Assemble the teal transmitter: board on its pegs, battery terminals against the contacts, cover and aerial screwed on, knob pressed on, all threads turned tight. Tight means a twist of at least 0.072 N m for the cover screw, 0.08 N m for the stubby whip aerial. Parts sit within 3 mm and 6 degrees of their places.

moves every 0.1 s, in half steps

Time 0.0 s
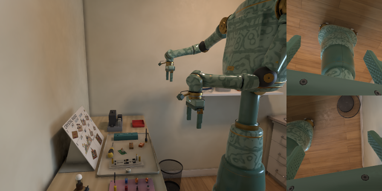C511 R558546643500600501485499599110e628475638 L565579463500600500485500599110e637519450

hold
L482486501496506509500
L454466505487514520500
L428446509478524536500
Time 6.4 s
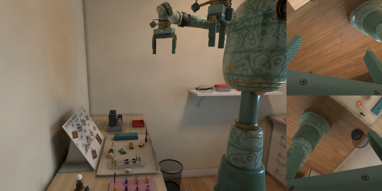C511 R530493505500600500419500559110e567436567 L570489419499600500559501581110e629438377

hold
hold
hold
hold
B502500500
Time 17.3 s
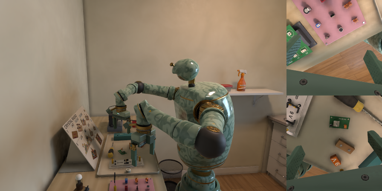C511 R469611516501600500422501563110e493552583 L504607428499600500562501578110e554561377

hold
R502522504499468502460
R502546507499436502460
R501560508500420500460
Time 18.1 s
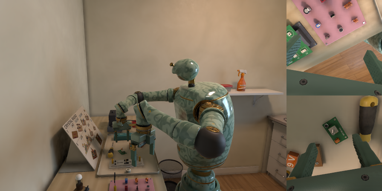C511 R469631518501600500405501470046e493572586 L504607428500600500563501578110e554561377

R501550506499430502500
R502530504502458501500
hold
hold
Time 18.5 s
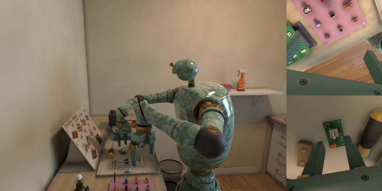C511 R469636519500600501415501447034e494578586 L504607428500600500562501578110e554561377

R500498500
hold
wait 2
R503514500
R504530498
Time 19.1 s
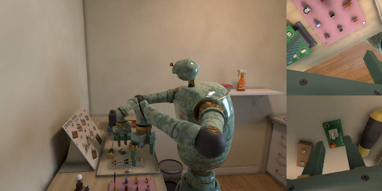C511 R469637519500600501415501447034e494579586 L504607428500600500563501578110e554561377

R503542500
R500544500
R501540498
R501530498
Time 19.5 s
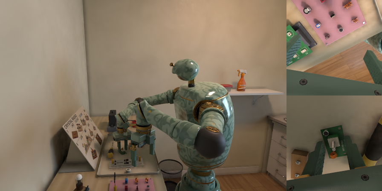C511 R469647519500600501415501447034e495585585 L504607428500600500563501578110e554561377

R503516500
hold
hold
R500500500498500499493
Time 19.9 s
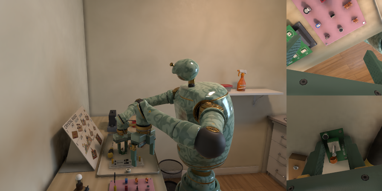C511 R469649519500600501415501447034e495586585 L504607428500600500563501578110e554561377

hold
R502500501500500500493
R502498501
R500498500499500502493
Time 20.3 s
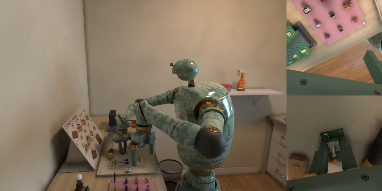C511 R469649519501600500415501447020e495586585 L504607428500600500563501578110e554561377

hold
R502500501500500500500
hold
R500500500500500500493
R500498500500500500504
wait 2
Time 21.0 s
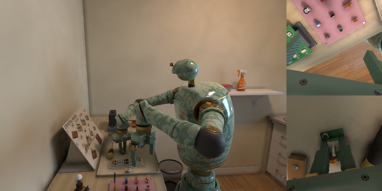C511 R469649519500600500415500447017e495586585 L504607428500600500563501578110e554561377

hold
hold
R502476491500514500500
R500452480500534500500
R499442462500562500500
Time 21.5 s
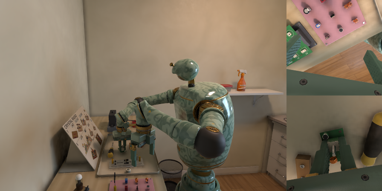C511 R469644517500600500409500458017e494583584 L504607428500600500563501578110e554561377

R499446447500586500500
R499454442501598498500
R497462440500602500500
R498470439500602500500
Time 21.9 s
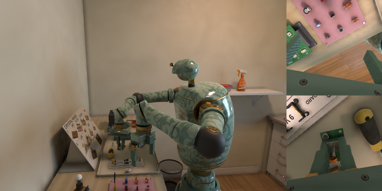C511 R468633503500600500406500535017e491572572 L504607428500600500563501578110e554561377

R498478439500600500500
R497486440500600500500
R499494442499600502500
R499514444499594502500
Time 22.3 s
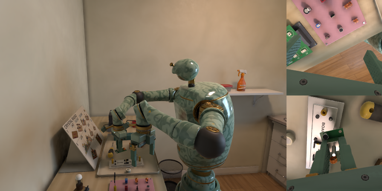C511 R468631490500600501455500589017e492565558 L504607428500600500563501578110e554561377

R499534452499582502500
R499546472499550502500
R500546490499518502500
R502530501
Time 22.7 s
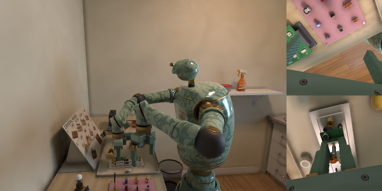C511 R467641485500600500484500599017e494569550 L504607428500600500563501578110e554561377

R500510503500500500500
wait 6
R502498501
hold
hold
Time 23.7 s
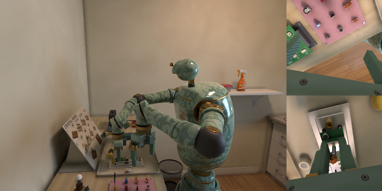C511 R467641485500600500484500599017e494570550 L504607428500600500562501578110e554561377

hold
R500504500500502500500
R500508500
R500512500500502500500
R500512500
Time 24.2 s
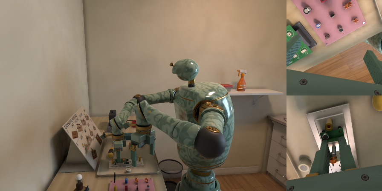C511 R467643485500600500486500599017e494571549 L504607428500600500563501578110e554561377

R502512501
R502512501
hold
hold
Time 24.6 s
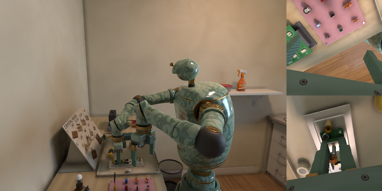C511 R467645485500600500486500599017e494572549 L504607428500600500563501578110e554561377

hold
R500504500500500500513
hold
hold
hold
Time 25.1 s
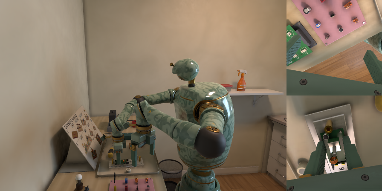C511 R467645485500600500486500599030e494572549 L504607428500600500563501578110e554561377

L500504517500506500460
L499512549500516500460
R502490501 L497518578500524500460
R500468503 L497522595500528500467
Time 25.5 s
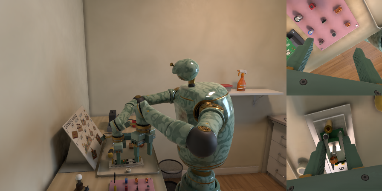C511 R467644485500600500486500599030e494572549 L503609437500600499570501571070e547562380

R499442512 L496524599500532500500
R498424526 L499524602502532501500
R495428551 L498524600502532501500
R492450578 L498526600500532500500
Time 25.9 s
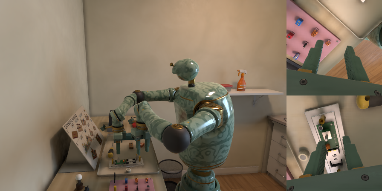C511 R467630491500600500486500599030e492563557 L502615459499600499585501552038e529565392

R490470597501500498540 L498526600500532500500
R488476603501502498540 L498524600502532501500
R489476602500502500524 L498524600502532501500e442532584
R491476603 L498524600502532501500
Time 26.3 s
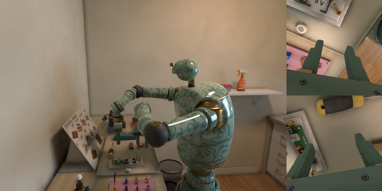C511 R464624512500600500487500599071e491558578 L502621480499600499595501530038e515570410

R490476604501500498500 L496524599501530498500
R488476603 L496524599500530500500
R489476602 L496526599502532501500
R489476602 L498526600502532501500e482538594
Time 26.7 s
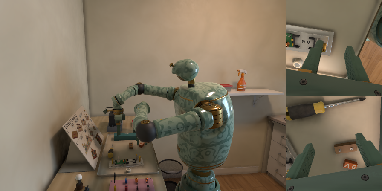C511 R462619534500600500487500599072e495556597 L501626502500600499600500507038e506575431

R489476602 L498524600502532501500e490538597
R489476602 L496524599502532501500e496534596
R490476600 L496524599502532501500e503532597
R490476600 L496526596502532501500e510530597
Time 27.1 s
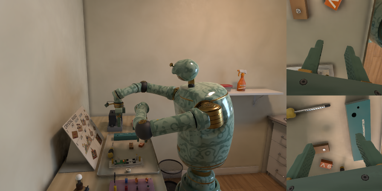C511 R459614556500600500486500599072e503555612 L500632524500600499599500483038e505582452

R488474600 L496524592502530501500e518526593
R488476600502502501500 L497522585502526501500e521524585
R490478594 L497514560502520501500e517516560
R492480584501502498500 L498506526
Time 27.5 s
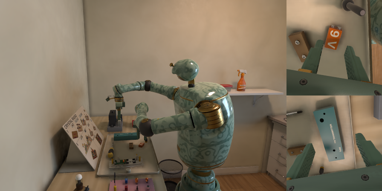C511 R457609577500600500487500599072e512555624 L500637542500600499593500464038e509587470

R494484558
R499492524
L498500499
hold
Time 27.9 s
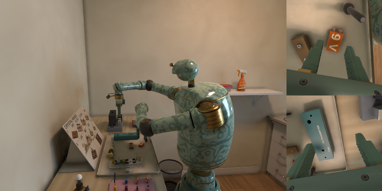C511 R456607585501600500488500599072e515554626 L499637542500600500593500464038e509587471

hold
hold
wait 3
L501512498
L502528497
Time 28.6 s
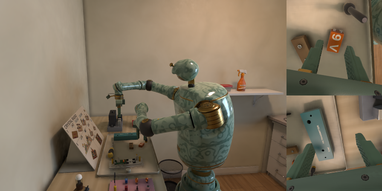C511 R456607585501600500488500599072e515554626 L499638542500600500593500464038e509588471

L502540494500502500500
L501542496
L502536497
L501528498
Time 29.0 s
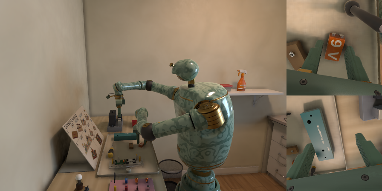C511 R456607585501600500488500599072e515554626 L499646541500600500593500463038e511593470

L500514500
hold
hold
L503500500500500500493
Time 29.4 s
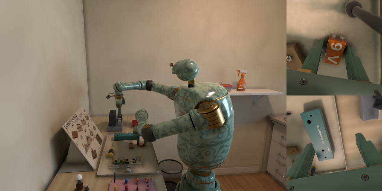C511 R456607585501600500488500599072e515554626 L499648541500600500593500463038e512594470

hold
L500498500500500500493
L500498500
L500498500500500500493
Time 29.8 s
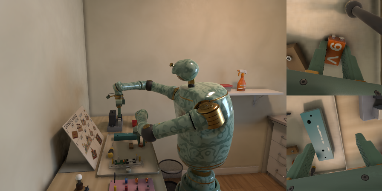C511 R456607585501600500488500599072e515554626 L499648541500600500593500463026e512594470

R501498498
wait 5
L503498500
hold
hold
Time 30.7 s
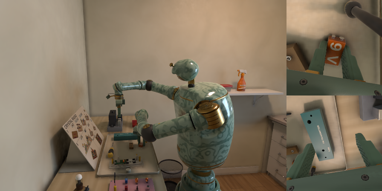C511 R456607585501600500488500599072e514554626 L499648541500600500593500463025e512594470

hold
L498478489500490500500
L495458476498474499500
L488458456495452496500
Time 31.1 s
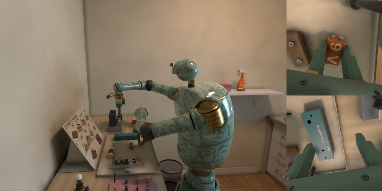C511 R456607585501600500488500599072e514554626 L498643538500600499597500476025e510591468

L484466438494432495500
L481472428492422497500
L482476427491420496500e483462442
L482476427491420496500e487464443
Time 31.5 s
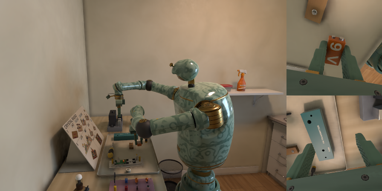C511 R456607585501600500488500599072e514554626 L494637523505600495595497532025e505583456

L481476428490420497500
L481476428488420499500
L482478427487420500500
L480478426487422500500
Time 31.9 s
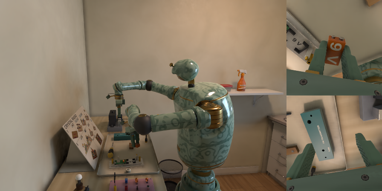C511 R456607585501600500488500599072e514554626 L491633509508599492565501576025e504573444

L481480428487422500500
L481482428486422502500
L482488430485424504500e507468460
L484512438486432502500
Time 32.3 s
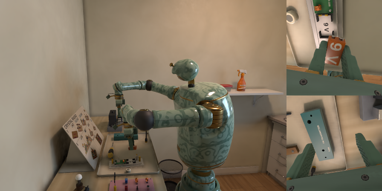C511 R456607585501600500488500599072e514554626 L486630492513598487506512599025e505563433

L487538450488446503500
R500500500 L491548471493470502500
L499544492499490502500
L501526498
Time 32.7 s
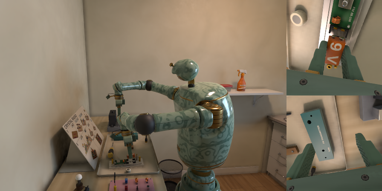C511 R456607585501600500488500599072e514554626 L485639487515598486486516598025e506567430

hold
hold
hold
L503506500
L501514498
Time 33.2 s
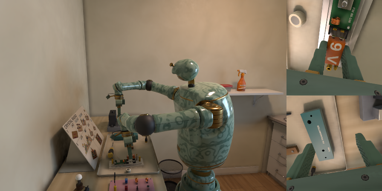C511 R456607585501600500488500599072e514554626 L485640487515598486487516598025e506568430

L502518497500498500500
L501516498
L497510500
L495504504502500501500
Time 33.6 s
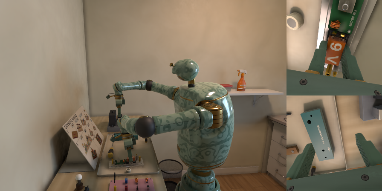C511 R456607585501600500488500599072e514554626 L484643486515598486486516598025e506570431

L496508502512500514500
L498510499521500526500
L501512498521500523500
L503512500513500512500
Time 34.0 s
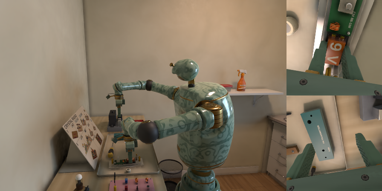C511 R456607585501600500488500599072e514554626 L484645486501600498484502599025e509574422

hold
L503508500
hold
hold
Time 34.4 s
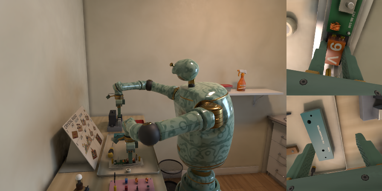C511 R456607585501600500488500599072e514554626 L484645486500600500485500599025e510574421

R517518490 L503508500500500500510
R533538479 L503508500500500500508
R546554472
R555566466 L502500501
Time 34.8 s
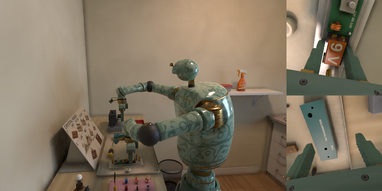C511 R464617580500600501488500599072e516557628 L484646486500600500484500599033e510574421

R559570464 L500482500
R558568466 L501456498500502500500
R551556471 L503428492500508500500
R539544477 L504416481500516500500
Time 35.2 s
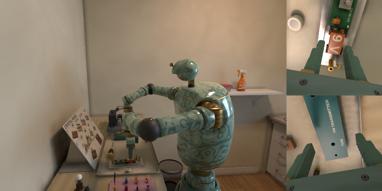C511 R475630573500600501488499599072e517563630 L484635485499600500489500599033e510569419

R522524487 L506426452500540500500
L509444424498564499493
L512456410498576499500e546500425
L512460407498580499494
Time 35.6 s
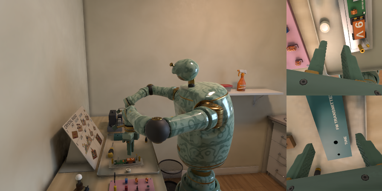C511 R477632572500600500488500599072e517564630 L486623469499600500535500594020e517564406

L513462405498580499500
L513464405498580499500
L512464404498580499500
L512464404498580499500
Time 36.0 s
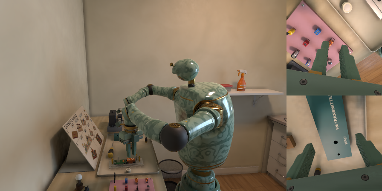C511 R477632572501600500488500599072e517564630 L489615449499600500581500558020e530564392

L513462405497582500500
L514464408497580500500
L511468418498570499500
L508476436498554499500
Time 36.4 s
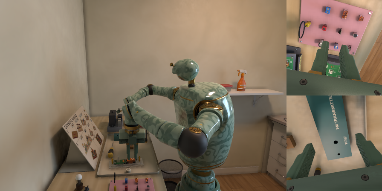C511 R477632572501600500488500599072e517564630 L491608431499600500600501507020e543564382

L505486464498530499500
L502494487498510499500
hold
L500500500
hold
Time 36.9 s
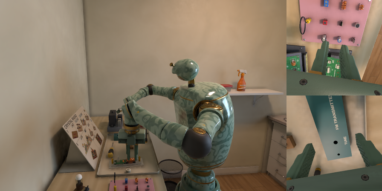C511 R477632572501600500488500599072e517564630 L491607428500600500600500498020e545564381

hold
R501516498
R501534498
R500546500
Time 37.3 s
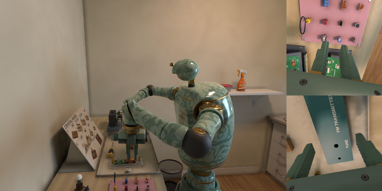C511 R477636572501600500488500599072e517566629 L492607428500600500600500498020e545564381

R503550500
R503544500
R502532501e497508498
R502516501
